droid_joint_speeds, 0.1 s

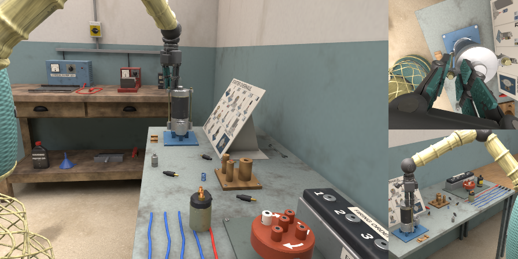R joints 136 11 40 88 -37 -65 11, 789 -8 245, 0 1 -100, 54 -84 -1, 21. Torso joints 564. Base. Camera 242 -1064 392, 52 81 -29, 85 -53 3

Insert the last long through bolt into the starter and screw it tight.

[0.00, 0.01, 0.02, 0.02, -0.07, -0.02, -0.15, 0.81, 0.000, 0.000, 0.000, 0.00]
